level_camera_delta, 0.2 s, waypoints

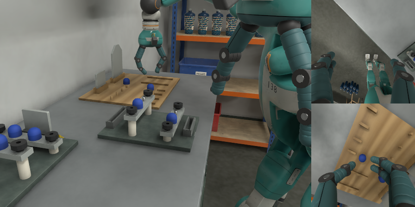R -16 235 956, 1 100 0, -97 1 -26, 34, tips 0 -26 145, 12 25 146, -12 25 146. L 121 106 280, 0 100 0, -42 0 91, 126, tips 0 75 145, 12 -74 147, -12 -74 147. Base. Camera 1180, 1 36 93, 100 -2 0

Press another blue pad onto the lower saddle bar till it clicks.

R501526512500500500501t500500500i500499500m500500500 L500500500 B500500500
